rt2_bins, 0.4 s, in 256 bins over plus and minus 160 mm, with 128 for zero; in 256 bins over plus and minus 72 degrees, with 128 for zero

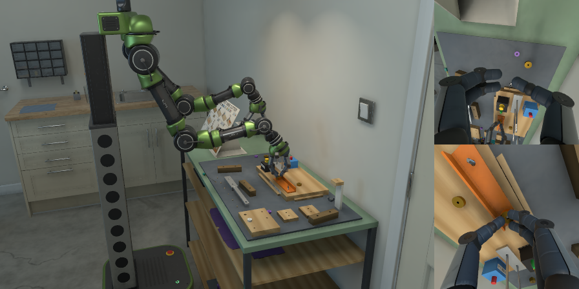R 626 -348 74, 1 -1 -100, -90 45 -2, 4, tips 0 -11 146, 12 10 147, -12 10 147. L 646 14 180, -15 0 -99, 99 1 -15, 15, tips 0 16 130, 12 -15 131, -12 -16 130. Base. Camera -39 -1781 778, 24 91 -34, 96 -27 -3

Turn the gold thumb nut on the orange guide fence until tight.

0 127 127 127 128 128 58 245 128 128 128 128 128 128 128 128 128 128 128 128 128 128 128 224 128 128 128 128 128 128 128 128 128 128 128 128
